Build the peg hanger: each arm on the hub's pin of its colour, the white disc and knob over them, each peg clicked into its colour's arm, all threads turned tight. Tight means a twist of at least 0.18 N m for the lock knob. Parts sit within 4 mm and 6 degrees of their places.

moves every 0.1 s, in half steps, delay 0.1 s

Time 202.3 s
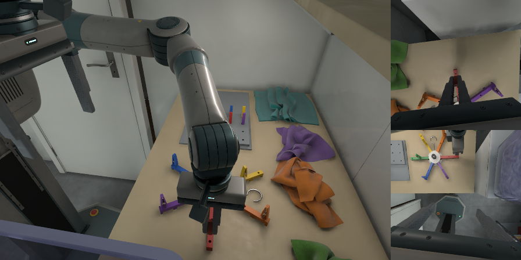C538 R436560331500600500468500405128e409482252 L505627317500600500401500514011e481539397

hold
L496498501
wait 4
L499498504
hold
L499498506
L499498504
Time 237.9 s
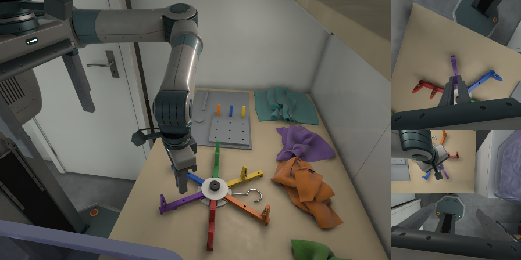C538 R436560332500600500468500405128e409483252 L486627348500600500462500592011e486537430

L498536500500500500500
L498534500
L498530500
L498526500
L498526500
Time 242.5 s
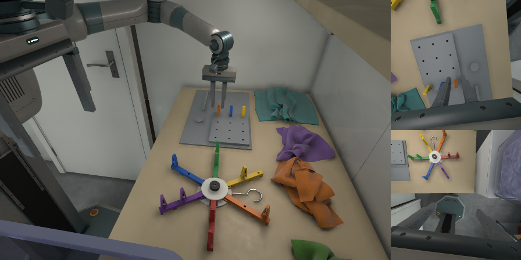C538 R436560332500600500468500405128e409482252 L520626455499600500402499521030e454536504

L503500520
hold
hold
L498496500500500500500
hold
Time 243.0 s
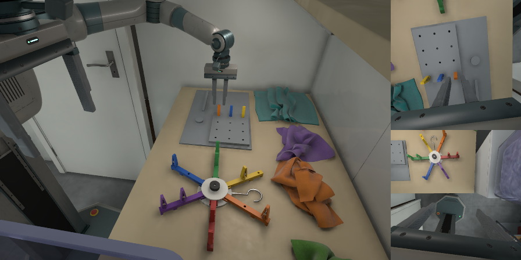C538 R436560332500600500468500405128e409482252 L522626461500600500401500516030e453536506

hold
L498498498
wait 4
L497496496
hold
hold
hold
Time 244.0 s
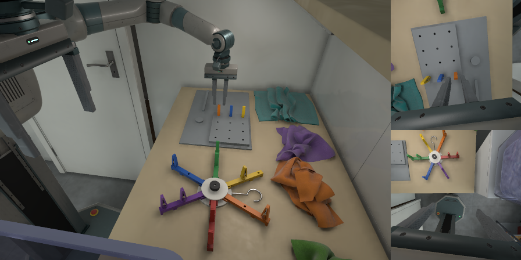C538 R436560332500600500468500405128e409482252 L522626461500600500401500516030e453536506

hold
L498514498500502500500
L495532497
L495546497500504500500
L497548496
L498540498
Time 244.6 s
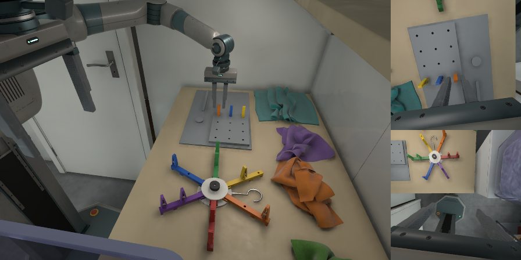C538 R436560332500600500468500405128e409482252 L522631460500600500402500517030e454538505

L498530498
L496518499
L496510499
hold
hold
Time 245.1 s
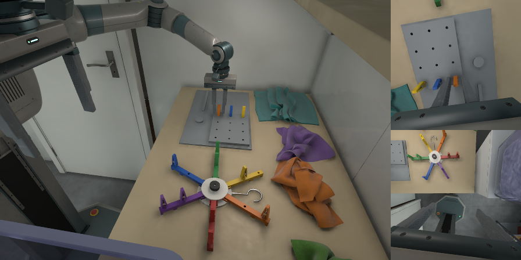C538 R436560332500600500468500405128e409482252 L522637460500600500402500518030e454540504

hold
L498498500500500500470
hold
hold
hold
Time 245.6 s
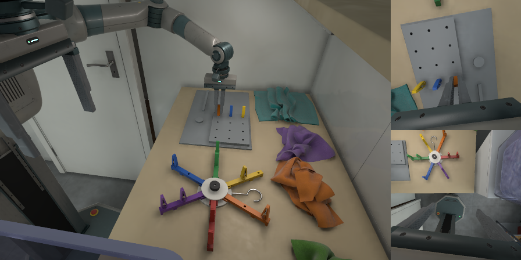C538 R436560332500600500468500405128e409482252 L522637460500600500402500518011e454540504

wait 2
L497476496
L499452494500498498500
L500418476500494498500e504470499
L500394453500488500500e514460485
L504396414500478500500
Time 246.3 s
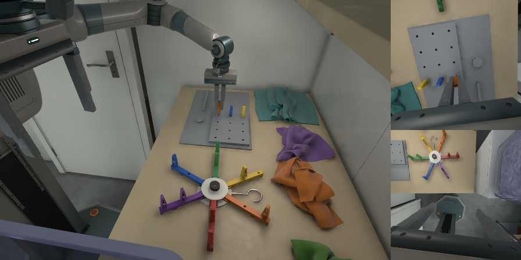C538 R436560332500600500468500405128e409482252 L522630459500600500401500516011e454539505

L508412379500468502500
L511444350500460502500
L512470336500456500500e580484399
L511488330500456500500e580490389
L511494328500456498500e577492381
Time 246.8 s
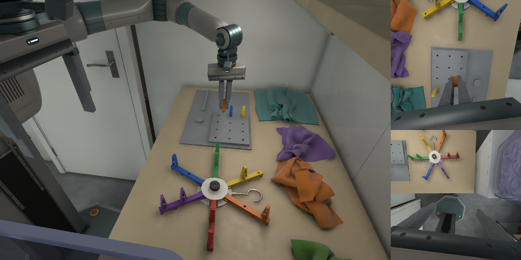C538 R436560332500600500468500405128e409482252 L525616433500600500400500492011e463532494

L511496326500454498500e573494372
L511496326500454498500e570498362
L511496326498454500500e564500355
L513496325498454500500
L513498325498454498500
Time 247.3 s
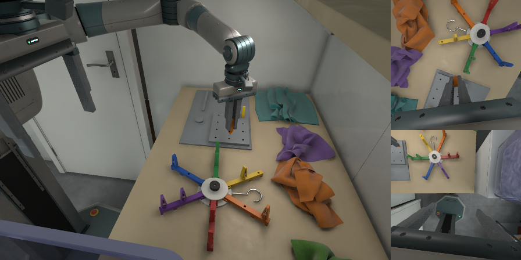C538 R436560332500600500468500405128e409482252 L527616399500600500408500462011e477531469

L511500326500454498500
L511500326500454498500e530510334
L511502326500454498500e521512328
L510518334500456498500e511524328
L510536348500460498500e500536336
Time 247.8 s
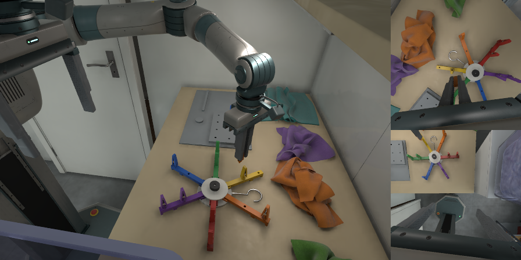C538 R436560332500600500468500405128e409482252 L531617364500600501424500435011e485532438

L507550375500468498500
L506552406498476498500
L502542441498484498500
L503526469
L500512488500496498500
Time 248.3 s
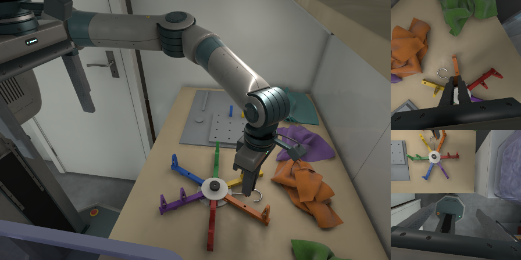C538 R436560331500600500468500405128e409482252 L532626343500600500438500421011e485539412

L500504498500498498500
hold
hold
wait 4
L497496505
hold
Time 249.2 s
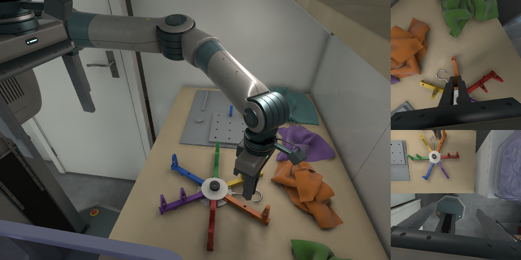C538 R436560332500600500468500405128e409482252 L532627342500600500439500421011e484541410

hold
hold
hold
L498498500
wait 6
L496512501
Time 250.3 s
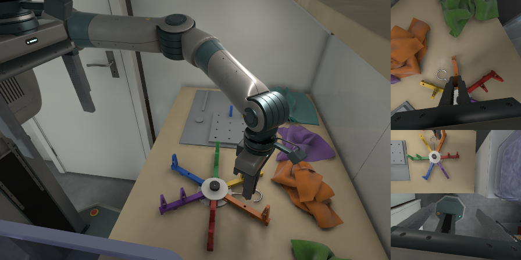C538 R436560332500600500468500405128e409482252 L532627342500600500439500421011e484540411

L494528499
L494538499
L496538499
L498532500
L498528500
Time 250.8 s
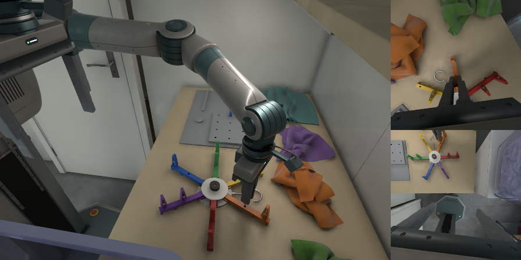C538 R436560332500600500468500405128e409482252 L532633342500600500439500421011e484545409

L496526503
L496526503
L496528503
L496532503
L496530503
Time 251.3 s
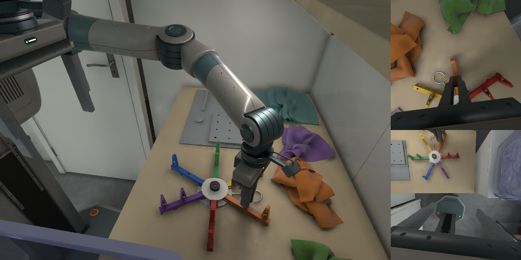C538 R436560332500600500468500405128e409482252 L532636341501600500439500421011e484547409

hold
L496512503
L496502503e501496492
L496500503e501500494
Le499498494
